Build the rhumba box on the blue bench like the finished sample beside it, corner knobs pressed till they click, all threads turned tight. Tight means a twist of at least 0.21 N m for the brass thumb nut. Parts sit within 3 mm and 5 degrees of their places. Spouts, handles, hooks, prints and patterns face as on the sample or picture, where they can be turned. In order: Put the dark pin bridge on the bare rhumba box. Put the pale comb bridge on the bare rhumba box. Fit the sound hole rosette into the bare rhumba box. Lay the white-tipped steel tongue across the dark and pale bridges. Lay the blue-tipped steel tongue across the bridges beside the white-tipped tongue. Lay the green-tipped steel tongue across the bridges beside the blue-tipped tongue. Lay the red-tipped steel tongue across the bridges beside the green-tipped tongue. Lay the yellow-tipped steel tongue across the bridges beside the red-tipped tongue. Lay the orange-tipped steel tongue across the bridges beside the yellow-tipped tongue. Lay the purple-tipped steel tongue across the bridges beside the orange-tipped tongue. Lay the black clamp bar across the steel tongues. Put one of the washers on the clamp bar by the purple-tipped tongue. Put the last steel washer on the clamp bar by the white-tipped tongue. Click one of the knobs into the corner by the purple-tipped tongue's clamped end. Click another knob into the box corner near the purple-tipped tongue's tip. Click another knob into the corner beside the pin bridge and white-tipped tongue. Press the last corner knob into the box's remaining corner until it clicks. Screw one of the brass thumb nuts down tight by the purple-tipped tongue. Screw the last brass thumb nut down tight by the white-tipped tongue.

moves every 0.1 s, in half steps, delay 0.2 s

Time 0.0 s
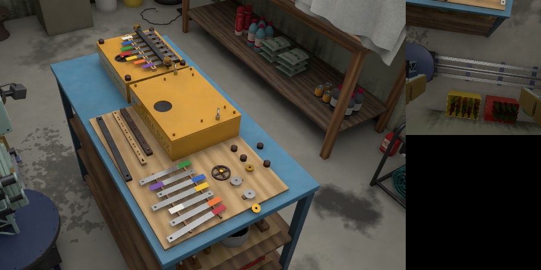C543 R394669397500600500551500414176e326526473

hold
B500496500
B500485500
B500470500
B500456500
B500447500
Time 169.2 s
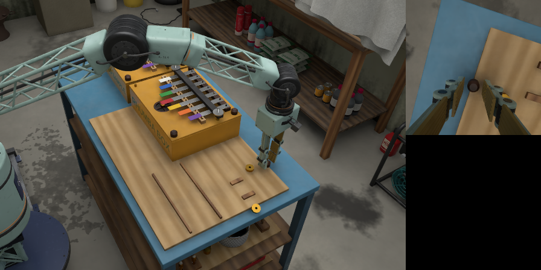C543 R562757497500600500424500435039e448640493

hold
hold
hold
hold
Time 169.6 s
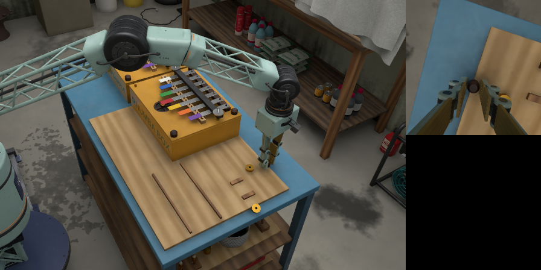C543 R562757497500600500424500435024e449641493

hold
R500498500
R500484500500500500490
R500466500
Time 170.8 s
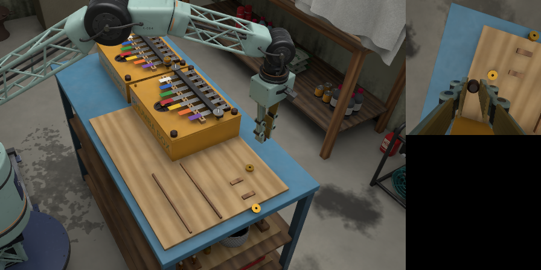C543 R553727503501600500424501436023e438622496

R397454566
R393462568
R391470568
R392478570
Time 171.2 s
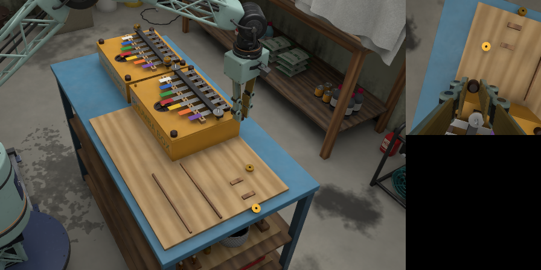C543 R533716516502600500424501436023e421600502

R390484571
R390488571
R390492571
R390496571
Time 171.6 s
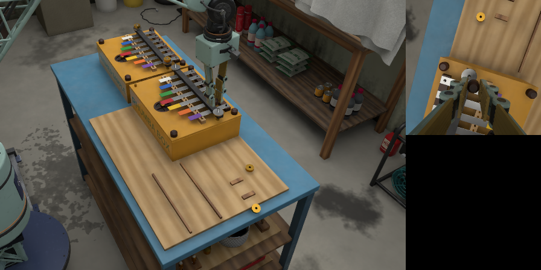C543 R513712528502600499424501436023e403585508

R390500571
R390502571
R390508571
R390510571
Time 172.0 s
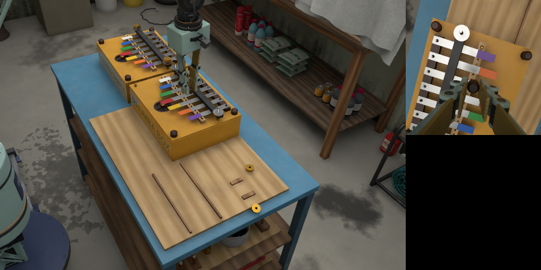C543 R488711544502600499424501436023e387574514

R390516571
R390518571
R393524569
R397528566
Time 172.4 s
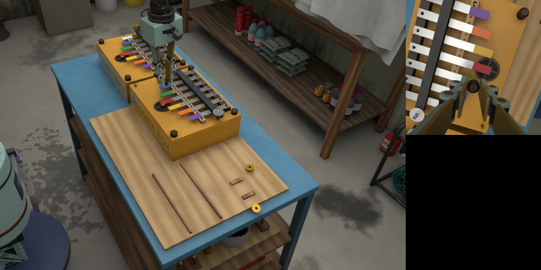C543 R465713558502600499424501436023e373567518

R407534559
R421534551
R441536539
R458536527
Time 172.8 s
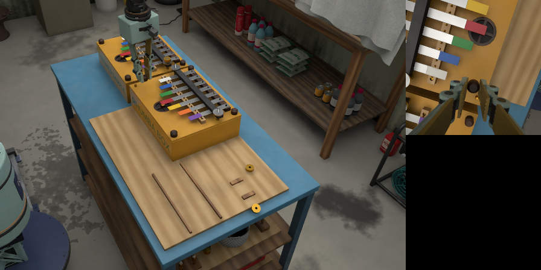C543 R445719571502600499424500436023e362564524

R476532518
R488522508
R497512503
hold
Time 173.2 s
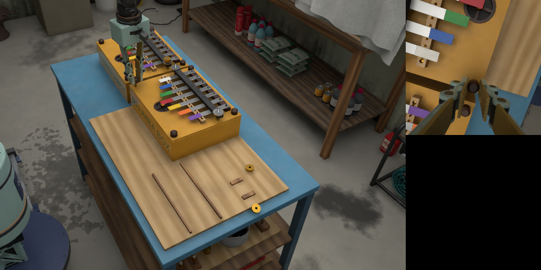C543 R437725576500600500424500435023e361564527

hold
R502500499
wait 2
R502500499
hold
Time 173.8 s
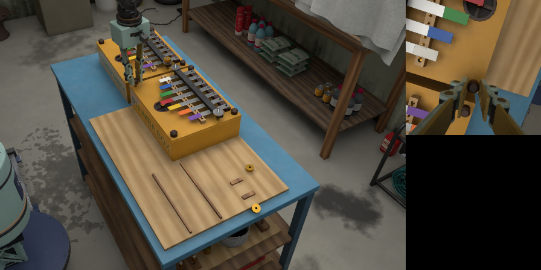C543 R436726576500600500424500435023e362564528

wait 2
R498504501
R498508501
R500512500
R500514500
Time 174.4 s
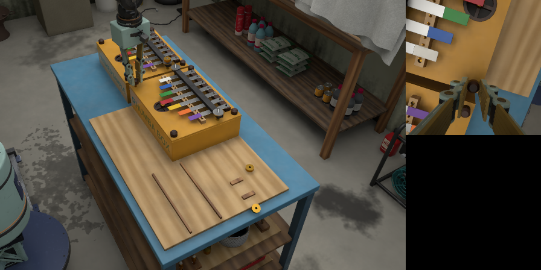C543 R437727576500600500424500435023e362565528

R500516500
R501518502
R501522502
R501524502
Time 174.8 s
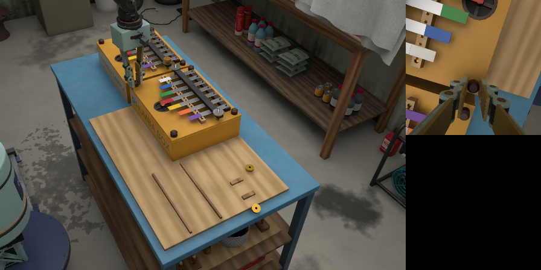C543 R436730576500600500424500435023e363565529

R501532502
R502536501
R501538502
hold
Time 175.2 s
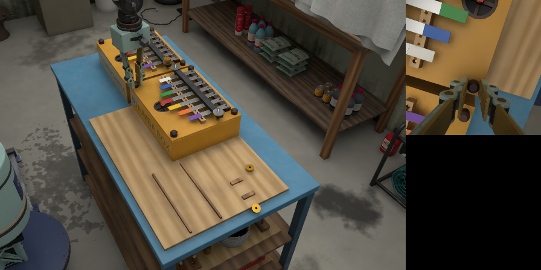C543 R436731576500600500424500435023e364566529

hold
R501526502
R501516502
R501506502
R501498502
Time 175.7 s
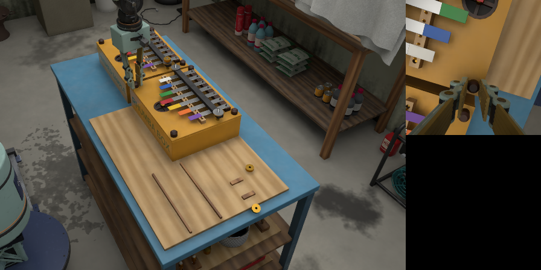C543 R436731576500600500424500435023e364566529

R501496502
hold
hold
R501496502500500500511
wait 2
